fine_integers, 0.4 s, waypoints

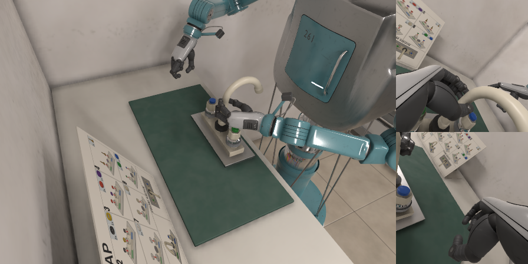R 427 -274 938, 0 0 -100, 92 39 0, 16, tips 17 25 106, 17 68 108, 7 43 74. L 379 -58 957, -2 -99 -13, -100 1 3, 15, tips 16 -30 124, 25 -59 125, 7 -61 124. Base. Camera 754 497 1480, -33 -64 -70, -90 43 3
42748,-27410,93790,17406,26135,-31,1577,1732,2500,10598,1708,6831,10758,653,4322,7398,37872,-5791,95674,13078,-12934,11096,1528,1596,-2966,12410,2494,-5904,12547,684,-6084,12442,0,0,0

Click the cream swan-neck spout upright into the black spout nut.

42778,-27413,93773,17409,26139,-32,1570,1728,2509,10596,1692,6828,10750,654,4325,7411,37877,-5866,94246,13122,-13009,10935,0,2196,-7066,10410,1974,-3569,11412,484,-4184,11542,12,-12,-2
